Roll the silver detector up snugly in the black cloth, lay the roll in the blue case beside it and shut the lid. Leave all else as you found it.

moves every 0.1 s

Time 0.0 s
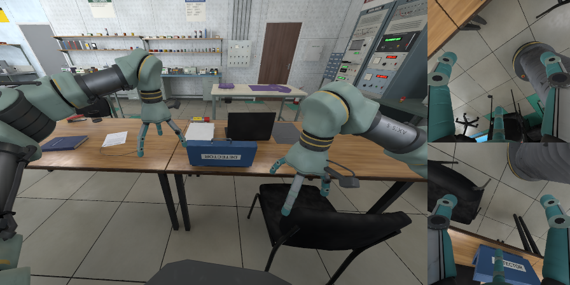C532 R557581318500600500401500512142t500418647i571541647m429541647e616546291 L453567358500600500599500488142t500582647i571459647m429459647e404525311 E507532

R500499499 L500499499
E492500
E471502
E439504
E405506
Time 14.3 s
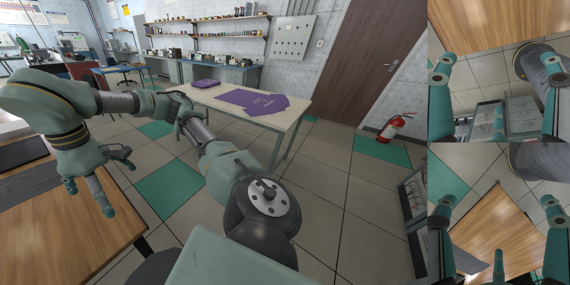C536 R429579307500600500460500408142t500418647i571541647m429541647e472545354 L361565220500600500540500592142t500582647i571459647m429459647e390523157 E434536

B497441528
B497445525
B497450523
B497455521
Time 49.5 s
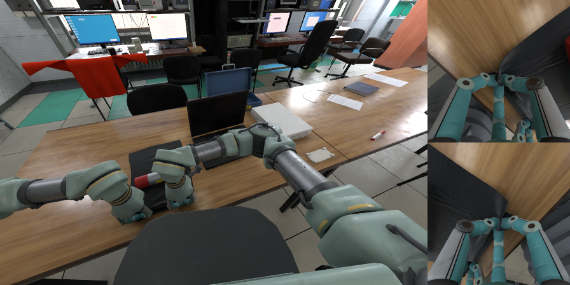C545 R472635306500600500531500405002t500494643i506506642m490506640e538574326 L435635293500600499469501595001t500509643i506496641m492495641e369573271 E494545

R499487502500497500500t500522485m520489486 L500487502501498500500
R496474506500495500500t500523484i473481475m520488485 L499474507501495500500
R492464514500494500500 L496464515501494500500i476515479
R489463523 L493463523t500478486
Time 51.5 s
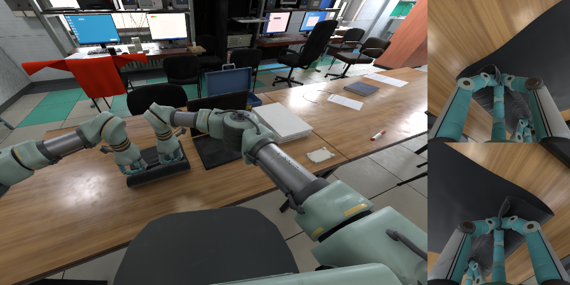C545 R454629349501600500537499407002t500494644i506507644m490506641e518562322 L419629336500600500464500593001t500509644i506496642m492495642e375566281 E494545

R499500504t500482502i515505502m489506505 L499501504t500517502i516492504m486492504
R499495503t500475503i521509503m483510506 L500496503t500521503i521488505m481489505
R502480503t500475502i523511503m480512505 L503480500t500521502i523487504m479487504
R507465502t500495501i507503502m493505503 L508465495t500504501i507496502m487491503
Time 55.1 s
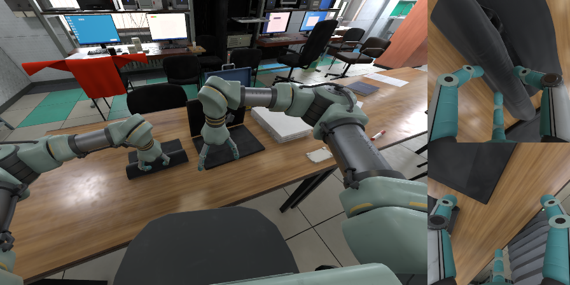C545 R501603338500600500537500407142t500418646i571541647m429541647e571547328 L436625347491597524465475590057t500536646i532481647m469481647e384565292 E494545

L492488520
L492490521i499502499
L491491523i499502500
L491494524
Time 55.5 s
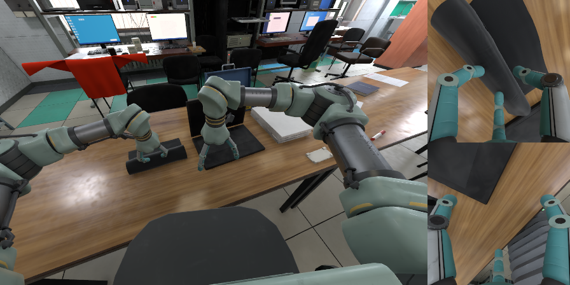C545 R501603338500600500537500407142t500418646i571541647m429541647e571547328 L433622355491597524465474590055t500536646i531482646m469483646e385563294 E494545

L491495524
L491498524
L491499524i501499500m500499500
L492501520m500499501
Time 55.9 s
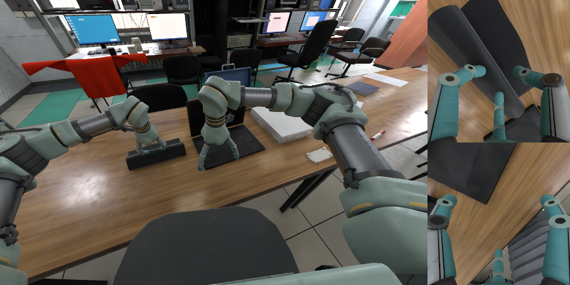C545 R501603338500600500537500407142t500418646i571541647m429541647e571547328 L430620362491597524465474590054t500536646i530484646m469483646e388561297 E494545

L495501513i501498501
L499495503i501497501
L503489491i501497501
L511490473
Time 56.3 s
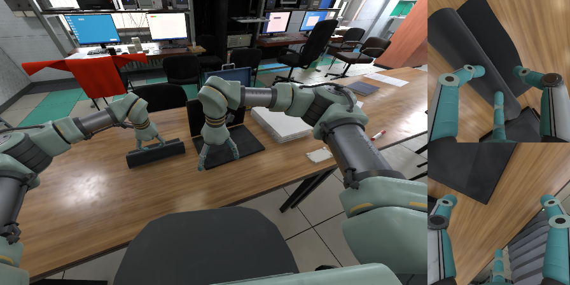C545 R501603337500600500537500407142t500418646i571541647m429541647e571547328 L428619366491597524465475590056t500536646i531482647m469482647e389561297 E494545

L517497457
L521506447
L520511447i500501500
L518517455
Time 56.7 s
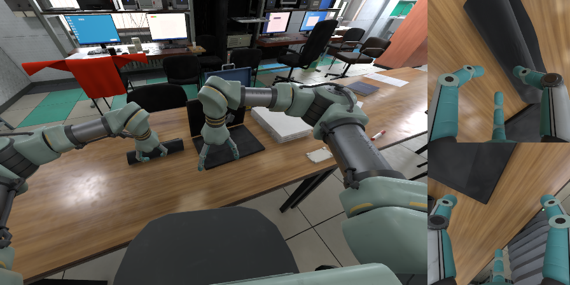C545 R501603338500600500537500407142t500418646i571541647m429541647e571547328 L435620350491596525465474590056t500536646i531482647m469482647e384562293 E494545

L514522466
L509517479
hold
hold
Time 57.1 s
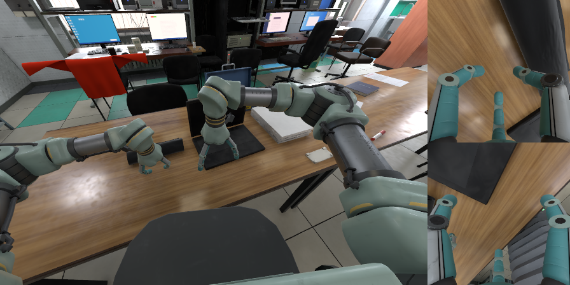C545 R501603338500600500537500407142t500418646i571541647m429541647e571547328 L438626341491597524465474590056t500536646i532482647m469482647e383566292 E494545

L500499499
hold
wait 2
L498500507
L496501515
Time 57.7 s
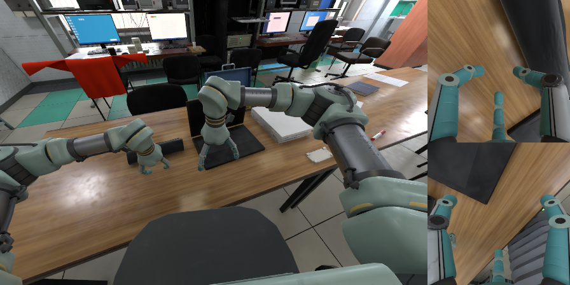C545 R501603338500600500537500407142t500418646i571541647m429541647e571547328 L438627342491597524465474590056t500536646i532482647m469482647e383566292 E494545

L495503519
L495504517
L494499518
L492492521
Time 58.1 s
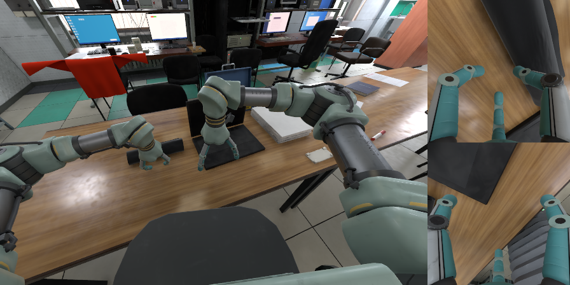C545 R501603338500600500537500407142t500418646i571541647m429541647e571547328 L436628348491597524465475590056t500536646i532482647m469482647e385567293 E494545

L490488526
L489489528
L489492529
L489494530
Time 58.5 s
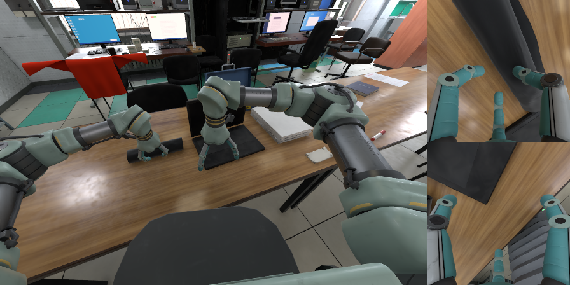C545 R501603338500600500537500407142t500418646i571541647m429541647e571547328 L432625358491597524465474590056t500535646i532482647m469482647e387564295 E494545

L488498530
L488501530t500501501
L489504529
L489505528t500505501i503498500m497498500
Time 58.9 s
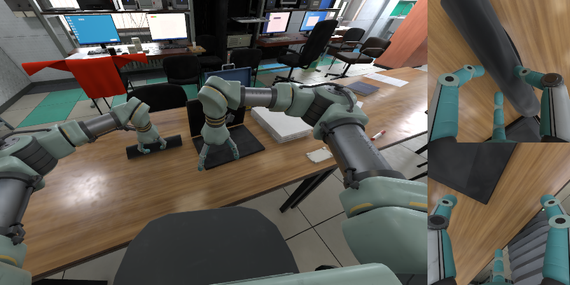C545 R501603338500600500537500407142t500418646i571541647m429541647e571547328 L427624370491597524465474590057t500537647i532482647m469482647e391564299 E494545

L490501526
L491494524t500504500
L491487525t500504500i505497500m495498500
L490487525
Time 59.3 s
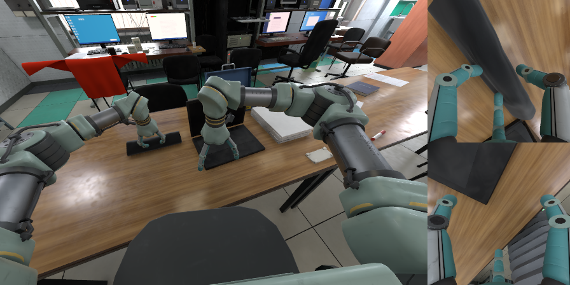C545 R501603337500600500537500407142t500418646i571541647m429541647e571547328 L424624379491597524465475590065t500542647i534480647m466480647e396563302 E494545

L490489527t500505499i509496499m492496499
L489491528t500502499i506497499m495498499
L489493529t500507500i507496500m493496500
L490494527t500504500i503499500m497498500
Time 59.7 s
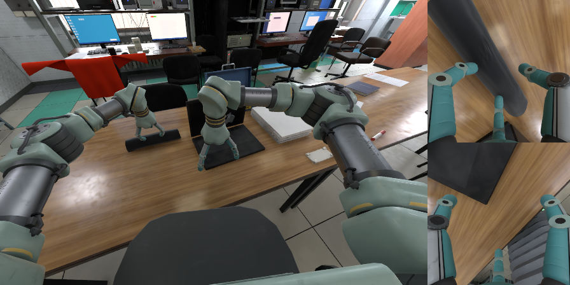C545 R501603337500600500537500407142t500418646i571541647m429541647e571547328 L419621389491597523465475590079t500546647i542476646m459476646e404561307 E494545

L496493513499500500500t500509500i506497500m493496500
L502494497498500499500m495497500
L506499485497499499500
L506506481496499498500
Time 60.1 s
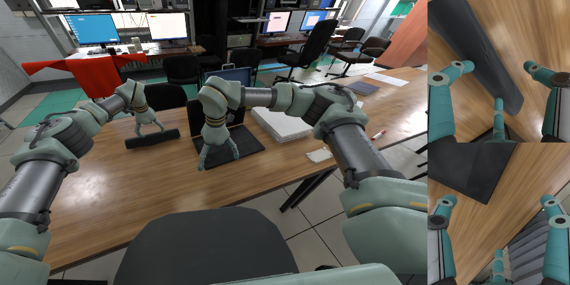C545 R501603337500600500537500407142t500418646i571541647m429541647e571547328 L419619391492597521464477591093t500555647i547473646m453473646e408559309 E494545

L506513483495500498500
L505516486495500498500
L504519490495500499500
L503520493496500499500
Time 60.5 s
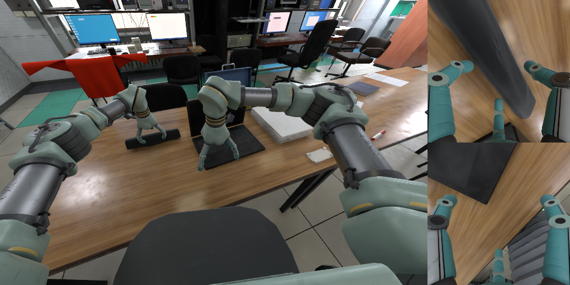C545 R501603337500600500537500407142t500418646i571541647m429541647e571547328 L421625387494599515464483592094t500555647i548473646m452472646e407562309 E494545

L502520496495500498500
L501518497494500497500t500496500i496502500m504502500
L501513499495500498500t500491500i489506500m510506500
L501508499t500497500i497502500m503502500
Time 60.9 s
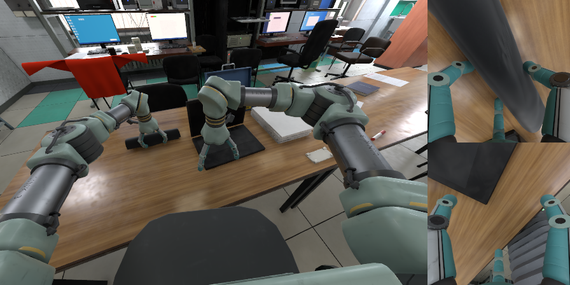C545 R501603337500600500537500407142t500418646i571541647m429541647e571547328 L421633386497600509463491593086t500551647i544475646m456474646e413565311 E494545

L500503500t500493499i491505499m509505499
Lt500488499i486508498m514508498
Lt500491499i490506499m510506499
Lt500489499i489506498m511507498
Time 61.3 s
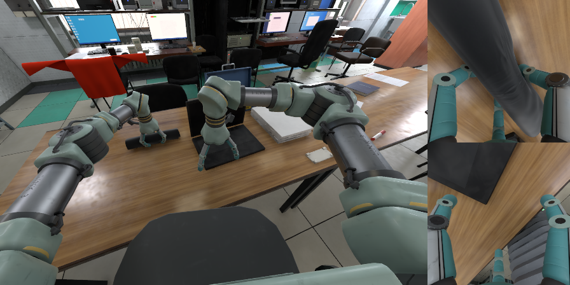C545 R501603337500600500537500407142t500418646i571541647m429541647e571547328 L421634386497600508464491593065t500543646i533481645m466480645e415566312 E494545

Lt500479495i479513493m521513493
Lt500468490i467520484m533520484
Lt500465487i468522482m532521482
Lt500468489i479519487m520519488
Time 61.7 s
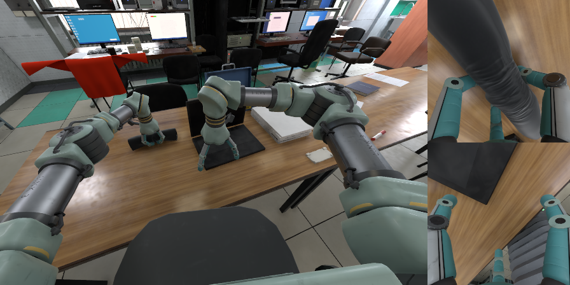C545 R501603337500600500537500407142t500418646i571541647m429541647e571546328 L421634386497600508464492593035t500537645i511484640m488483639e415566311 E494545

L501495497t500475492i492514495m508514496
Lt500481496i501510500m498510501
Lt500486498i506508502m494508503
Lt500488499i508507503m492507503
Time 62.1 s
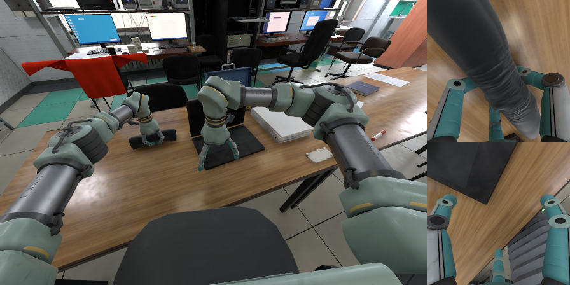C545 R501603337500600500537500407142t500418646i571541647m429541647e571546328 L421634386497600508464491593037t500536646i511482642m488482642e415566311 E494545

Lt500489498i508506502m492506502
Lt500490498i507506501m493506501
Lt500491498i506505501m494505501
L501496497t500492499i505505501m495505501
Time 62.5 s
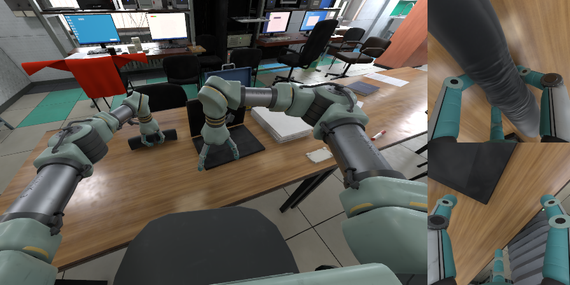C545 R501603337500600500537500407142t500418646i571541647m429541647e571546328 L421634386497600508464491593045t500537647i520482645m480481645e414566311 E494545

L501496497t500493499i505504501m495505501
L501496497m495504501
hold
Lt500493499i502504500
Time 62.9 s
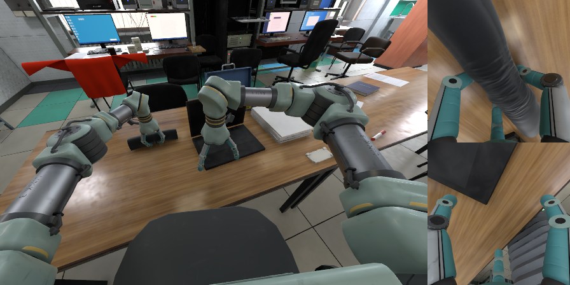C545 R501603337500600500537500407142t500418646i571541647m429541647e571546328 L421633386497600508464491593050t500538648i524481646m476481646e414566311 E494545

Li502504500
hold
Lm498504500
R503497498 L501496497
R510494497 L501491497m498504500
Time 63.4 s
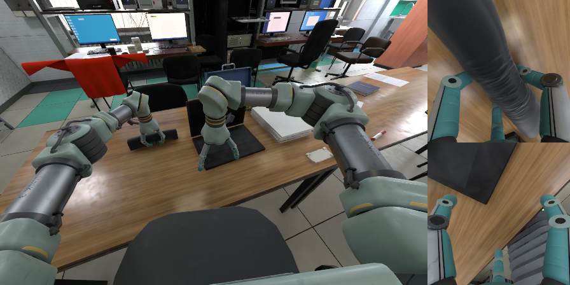C545 R501603337500600500537500407142t500418646i571541647m429541647e571546328 L421633386497600508464491593051t500538648i525481646m475481646e414566311 E494545

R519491495 L501483496
R530487493 L503474492
R538484490 L506468486500501500500
R542481490 L508462481500505500500
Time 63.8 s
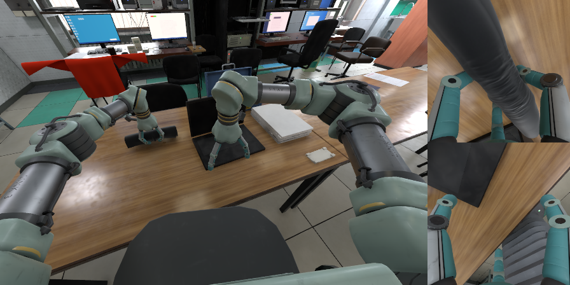C545 R512599335500600500537500407142t500418646i571541647m429541647e580544325 L422625383497600508464491593052t500538648i525481647m474480647e409562309 E494545

R542481490e537495486 L509460478500511500500
R542482490e537495484 L511461477500519501500
R542483490e537493482 L513464476499526501500
R542482490 L516467475499534501500
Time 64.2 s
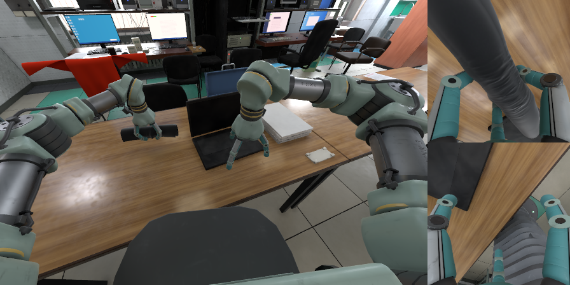C545 R525593332500600500537500407142t500418646i571541647m429541647e594541320 L425614377497600509483491598052t500538648i525481647m474480647e400554306 E494545

R541482490 L518468474499538501500
R541482490 L520469473499541501500
R541482490 L520470472499541502500i501504500
R542482490 L519470473499542502500e494483494
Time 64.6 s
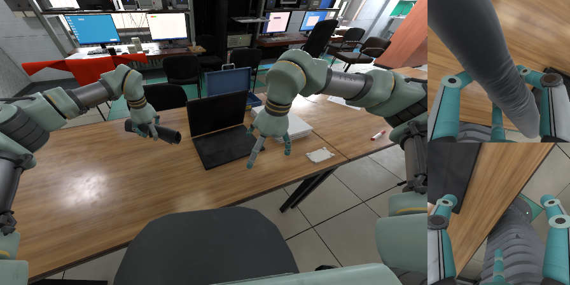C545 R542587329500600500537500407142t500418646i571541647m429541647e608538311 L433603366500600508538492592053t500538648i525481647m474480647e395546302 E494545

R541482490 L520470473499542502500
R541482490 L520470473499542501500
R541482490 L520469473498541501500
R541482489 L519470473498541501500
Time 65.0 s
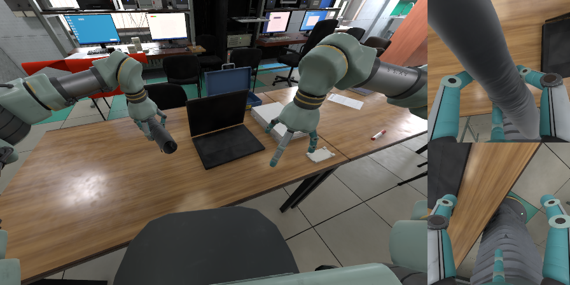C545 R557580326500600500537500407142t500418646i571541647m429541647e619535300 L440592357502600506579495561053t500538648i526480647m474480647e393539300 E494545

R539483490 L520470473499541502500
R533485492 L520470473499542502500
R525489494 L519470473499542501500
R513493496 L519470474499542501500
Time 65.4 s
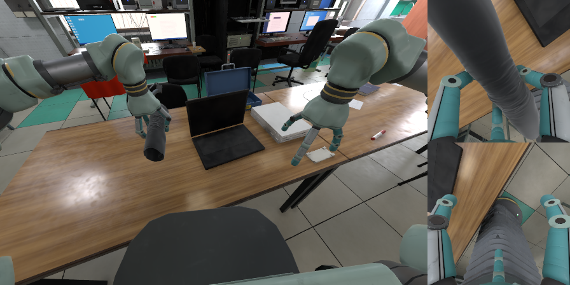C545 R568575324500600500537500407142t500418646i571541647m429541647e627534290 L447582348502600504599498514053t500538648i526481647m473480647e393530299 E494545

L519470473499541501500
L519470473499541501500
R499499499 L519470473499541501500
L519470473499542501500
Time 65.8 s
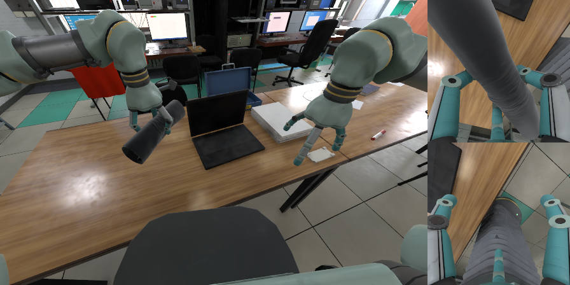C545 R569575324500600500537500407142t500418646i571541647m429541647e628534289 L453573340502600502595499469053t500538648i526481647m473480647e396522297 E494545

L519471474499541502500
L517474476499536502500
L515477480499530501500
L511483484499523500500
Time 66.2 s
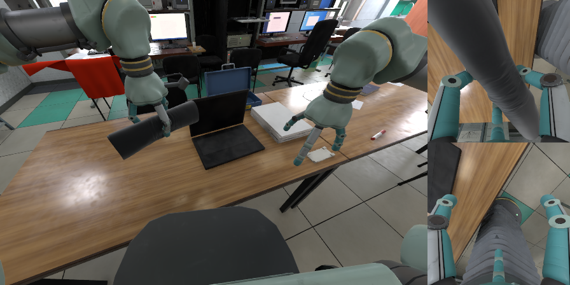C545 R569575324500600500537500407142t500418646i571541647m429541647e627534289 L460564331500600501569501427053t500538648i526481647m473480647e399513295 E494545

L506487489499516500500
L502493494
hold
hold
hold
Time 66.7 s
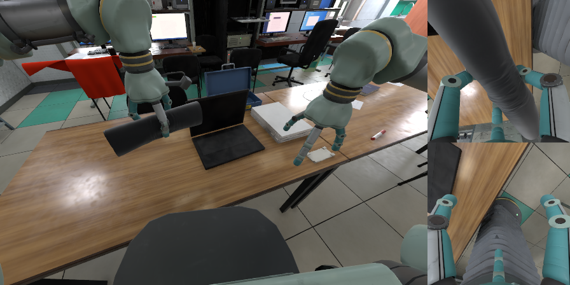C545 R569575324500600500537500407142t500418646i571541647m429541647e628534289 L462562329500600500561500421053t500538648i526481647m473480647e401511295 E494545

hold
R499498498 L499498499
R498498498 L498499499
hold
L498499499
hold
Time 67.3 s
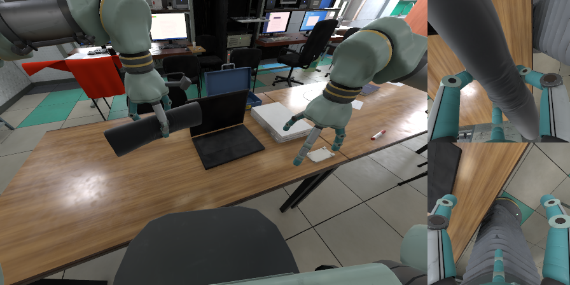C545 R568575323500600500537500407142t500418646i571541647m429541647e627533289 L461562329500600500561500421053t500538648i526481647m473480647e400512295 E494545

L499498499
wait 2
B500501500
B499502500
B499503500
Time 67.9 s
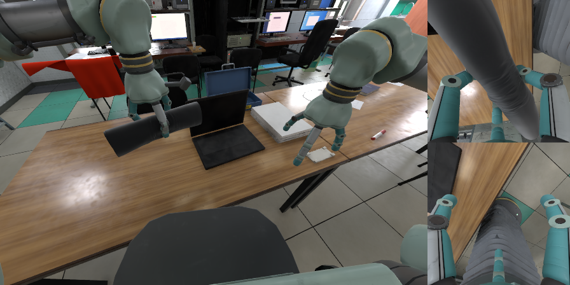C545 R568575323500600500537500407142t500418646i571541647m429541647e627533289 L461563329500600500561500421053t500538648i526481647m473480647e400512295 E494545

B498504500
B498506500
B497507500
B497508500
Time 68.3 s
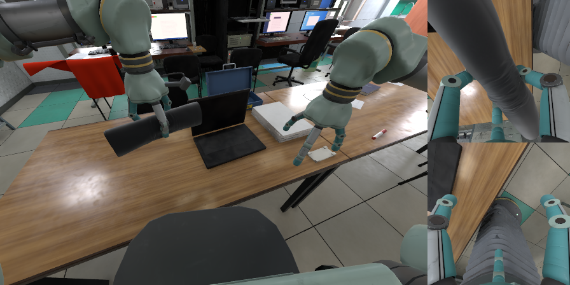C545 R568575323500600500537500407142t500418646i571541647m429541647e627533289 L461563329500600500561500421053t500538648i526481647m473480647e400512295 E494545

R499498499 B497508500
B497509500
B496509500
B496510500
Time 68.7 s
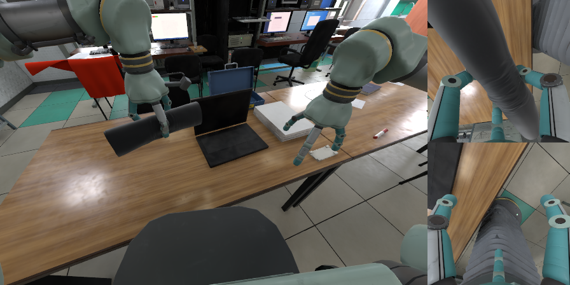C545 R568575324500600500537500407142t500418646i571541647m429541647e627533289 L461563329500600500561500421053t500538648i526481647m473480647e400512295 E494545

B496510500
B496511500
B496511500
B496510500
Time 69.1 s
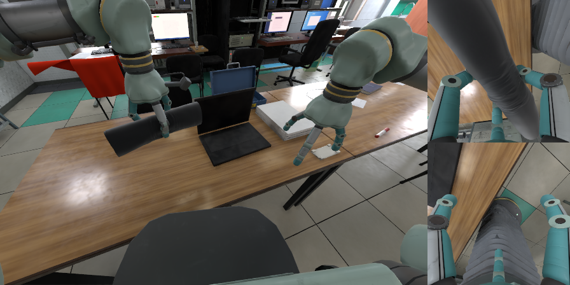C545 R569575324500600500537500407142t500418646i571541647m429541647e627533289 L461563329500600500561500421053t500538648i526481647m473480647e400512295 E494545

B496509500
B496509500
B497509500
B497508500
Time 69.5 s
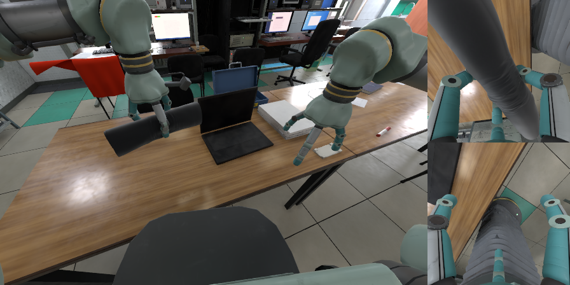C545 R568575324500600500537500407142t500418646i571541647m429541647e627533290 L461563329500600500561500421053t500538648i526481647m473480647e400512295 E494545

B497507501
B498506501
B498505500
B499504499
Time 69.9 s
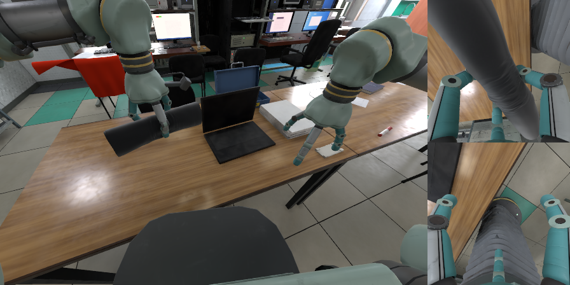C545 R569575324500600500537500407142t500418646i571541647m429541647e627533289 L461563329500600500561500421053t500538648i526481647m473480647e400512295 E494545

hold
hold
B499501501
hold
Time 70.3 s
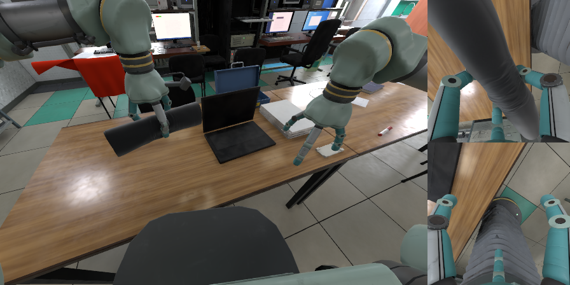C545 R569575324500600500537500407142t500418646i571541647m429541647e627533289 L461563329500600500561500421053t500538648i526481647m473480647e400512295 E494545

B499503500
B499504499
B498505500
B497506500
